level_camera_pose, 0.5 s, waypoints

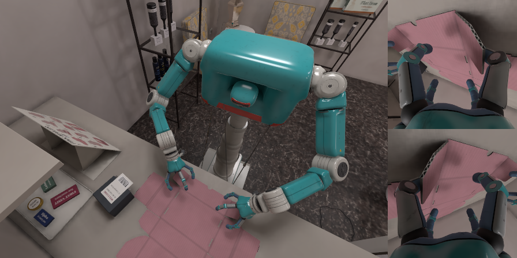R -46 783 309, 30 77 -56, 37 -63 -68, 96, tips 0 -55 123, 55 0 123, 0 55 123, -55 0 123. L 147 784 188, -64 76 2, 76 65 -3, 95, tips 0 55 123, 54 0 124, 0 -54 124, -54 0 124. Base. Camera 1696, 1 79 62, 100 -1 0
R488696327530577444537437432096t500500500i500500500m500500500r500500500 L537696297436576502576565497095t500500500i500500500m500500500r500500500 B500500500

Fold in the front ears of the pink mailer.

R498693324541552425525415454096t500501500 L529692304414550503550586498096
